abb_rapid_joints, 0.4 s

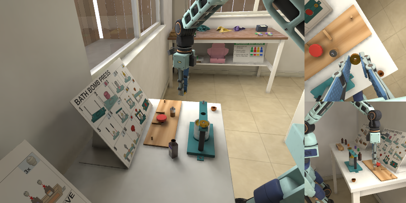R joints 25 42 -26 86 20 56 -36, 448 -380 120, 1 -1 -100, -35 -94 1, 26. Torso joints 361. Base. Camera 387 431 533, 22 -83 -50, -97 -23 -5
MoveAbsJ [25.1,41.9,-25.7,85.7,20.1,56.2,-35.5], vmax, fine, tool0;
g_MoveTo 26.1;
Set_torso [361.5];
Set_base [0.0,0.0,0.0];

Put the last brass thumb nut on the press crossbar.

MoveAbsJ [28.7,30.4,-16.6,96.1,10.0,54.6,-72.5], vmax, fine, tool0;
g_MoveTo 0.3;
Set_base [-0.1,-0.1,0.0];
